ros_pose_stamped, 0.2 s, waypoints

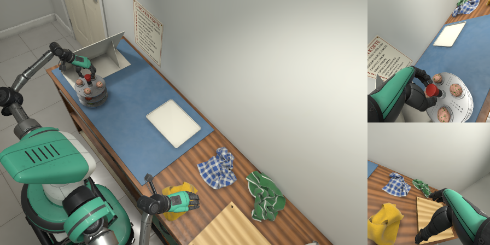R 378 -387 304, 21 -11 -97, 88 -41 24, 96, tips 15 -12 123, 21 106 124, 4 106 125, -13 107 122, -28 104 102. L 439 489 223, 0 0 -100, -89 46 0, 33, tips 16 -22 124, 23 -71 126, 7 -70 126, -10 -41 57, -22 -41 52. Base. Camera 116 -485 1354, 42 31 -85, 74 -66 13
right_pose: {position: {x: 0.3778, y: -0.3872, z: 0.3041}, orientation: {x: 0.837, y: 0.534, z: 0.062, w: 0.102}}
right_gripper: {position: 0.0960}
right_thumb: {thumb_x: 0.0150, thumb_y: -0.0120, thumb_z: 0.1231}
right_index: {index_x: 0.0211, index_y: 0.1057, index_z: 0.1242}
right_middle: {middle_x: 0.0040, middle_y: 0.1062, middle_z: 0.1253}
right_ring: {ring_x: -0.0125, ring_y: 0.1067, ring_z: 0.1216}
right_little: {little_x: -0.0281, little_y: 0.1044, little_z: 0.1022}
left_pose: {position: {x: 0.4386, y: 0.4888, z: 0.2226}, orientation: {x: -0.521, y: 0.853, z: -0.002, w: 0.001}}
left_gripper: {position: 0.0331}
left_thumb: {thumb_x: 0.0161, thumb_y: -0.0224, thumb_z: 0.1245}
left_index: {index_x: 0.0234, index_y: -0.0708, index_z: 0.1256}
left_middle: {middle_x: 0.0067, middle_y: -0.0701, middle_z: 0.1261}
left_ring: {ring_x: -0.0096, ring_y: -0.0414, ring_z: 0.0570}
left_little: {little_x: -0.0223, little_y: -0.0410, little_z: 0.0517}
base: {forward: 0.0000, left: 0.0000, turn_left: 0.000}

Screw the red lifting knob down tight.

right_pose: {position: {x: 0.3782, y: -0.3873, z: 0.3039}, orientation: {x: 0.837, y: 0.534, z: 0.062, w: 0.102}}
right_thumb: {thumb_x: 0.0149, thumb_y: -0.0119, thumb_z: 0.1231}
left_pose: {position: {x: 0.4391, y: 0.4876, z: 0.2220}, orientation: {x: -0.691, y: 0.723, z: -0.006, w: 0.001}}
left_gripper: {position: 0.0413}
left_thumb: {thumb_x: 0.0156, thumb_y: -0.0189, thumb_z: 0.1244}
left_index: {index_x: 0.0234, index_y: -0.0754, index_z: 0.1257}
left_middle: {middle_x: 0.0067, middle_y: -0.0758, middle_z: 0.1251}
left_ring: {ring_x: -0.0096, ring_y: -0.0414, ring_z: 0.0590}
left_little: {little_x: -0.0213, little_y: -0.0400, little_z: 0.0547}
